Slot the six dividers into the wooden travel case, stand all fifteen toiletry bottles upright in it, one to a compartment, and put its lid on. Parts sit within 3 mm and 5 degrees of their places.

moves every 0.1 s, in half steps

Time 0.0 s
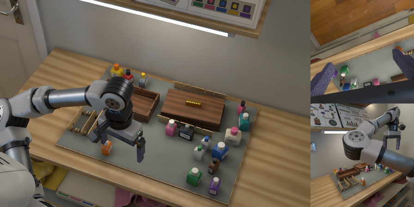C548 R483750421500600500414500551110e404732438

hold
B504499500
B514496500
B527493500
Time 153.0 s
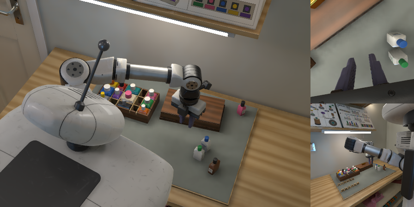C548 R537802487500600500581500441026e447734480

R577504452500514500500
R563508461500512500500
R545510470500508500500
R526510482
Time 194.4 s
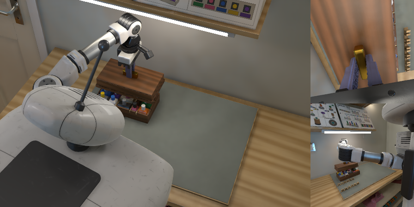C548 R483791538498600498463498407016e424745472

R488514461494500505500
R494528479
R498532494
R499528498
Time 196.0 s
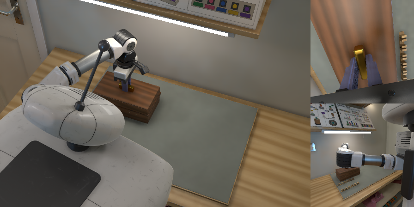C548 R479802531499600500463499407016e416751467

R500506500
R500504500
hold
hold
R501504502500500500529
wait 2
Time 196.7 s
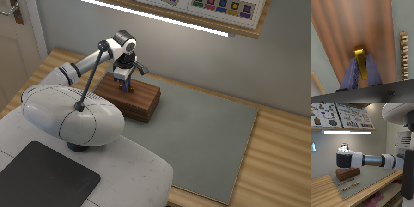C548 R479803531500600500463500407016e416751467

hold
hold
hold
hold
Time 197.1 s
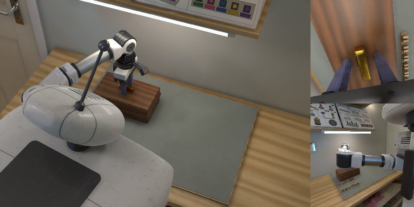C548 R480803531500600500463500407045e416752467

hold
R500492500
R502476499
R500450497
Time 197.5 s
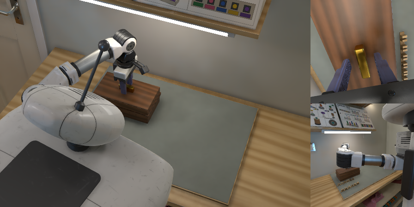C548 R480801531500600500463500407045e416750467

R500426497
R499416486
R497418464
R496426447
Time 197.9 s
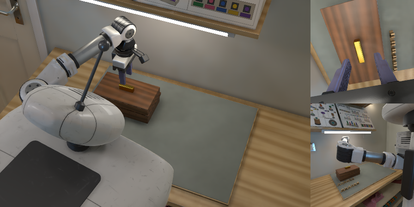C548 R480786529500600500463500407045e416742465

R497430441
R499442450497500500500
R498460466
R498480481
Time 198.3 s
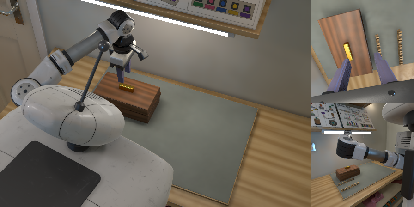C548 R479772517500600499463500407045e413736460

hold
hold
R500500500
hold
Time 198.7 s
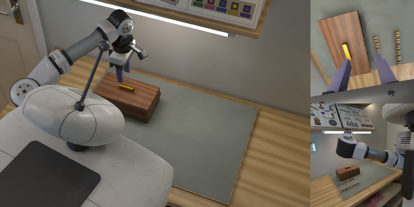C548 R479771516500600499463499407045e413735459

hold
hold
hold
hold
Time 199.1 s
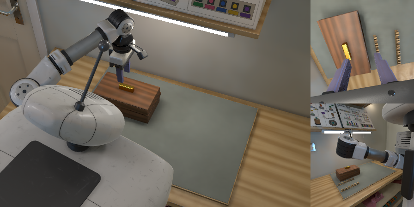C548 R479771516500600499463499407045e413735459

done
